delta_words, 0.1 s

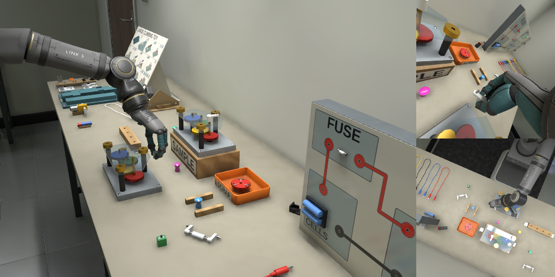R -131 421 885, 0 100 0, 72 0 -69, 7, tips 13 27 104, 18 47 105, 3 48 105. Base. Camera 1321, 0 40 92, 100 1 0

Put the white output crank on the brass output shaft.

R left 35 up 11 away 3 cw 11 close 7t501509497i499494498m500497499 B500500500
